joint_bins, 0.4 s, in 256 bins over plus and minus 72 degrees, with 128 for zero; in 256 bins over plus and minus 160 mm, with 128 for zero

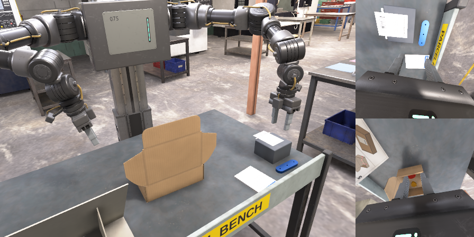R joints 87 52 -103 125 -64 -5 69, 407 -251 252, -1 26 -97, -100 -4 0, 30. L joints 90 41 -116 66 -65 12 27, 590 440 211, 0 -3 -100, 100 -1 0, 54. Torso joints 915. Base. Camera 1191 -257 680, -82 35 -45, 41 91 -5

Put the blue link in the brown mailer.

128 128 128 128 128 127 128 70 128 119 116 102 131 144 115 126 129 128 128 128
